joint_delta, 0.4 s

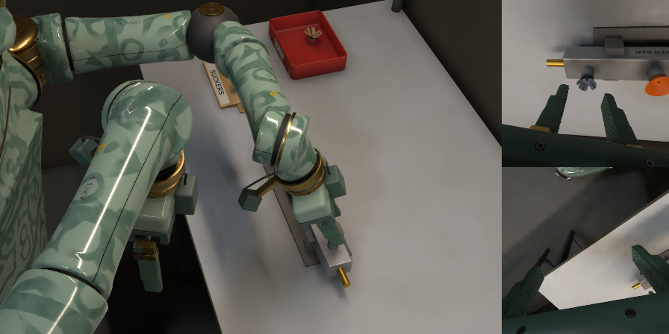R joints 140 28 -91 107 -93 117 -138, 403 -84 259, 0 0 -100, 0 100 0, 110. L joints 104 21 -82 90 103 -112 112, 620 84 106, 42 6 -91, -14 99 0, 42. Torso joints 223. Base. Camera 561 -595 992, -7 66 -75, 99 11 1

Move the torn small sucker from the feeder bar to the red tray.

R499500500501500499501500 L453497506489444523480500 T501
